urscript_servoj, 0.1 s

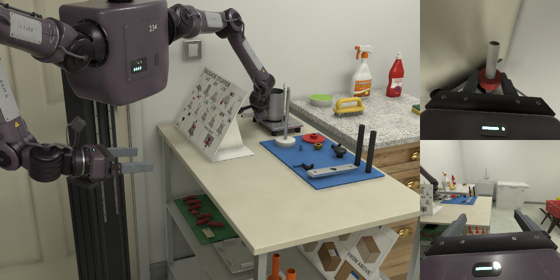R joints -14 118 -63 124 63 41 -113, 340 -281 336, 54 83 -14, 84 -53 12, 110. L joints 27 85 -92 67 -45 -33 130, 96 792 72, -38 70 -60, -52 38 77, 48. Torso joints 908. Base. Camera 1037 -1069 821, -50 78 -39, 84 54 0
servoj([-0.2451, 2.0616, -1.0930, 2.1680, 1.0996, 0.7121, -1.9663]) # right
rq_move(0) # right
servoj([0.4708, 1.4847, -1.6127, 1.1731, -0.7934, -0.5782, 2.2763]) # left
rq_move(144) # left
set_torso([0.908])
set_base([0.000, 0.000, 0.0000])

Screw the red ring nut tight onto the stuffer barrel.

servoj([0.4711, 1.4835, -1.6127, 1.1723, -0.7960, -0.5792, 2.2752]) # left
rq_move(111) # left
set_base([0.000, 0.000, -0.0002])
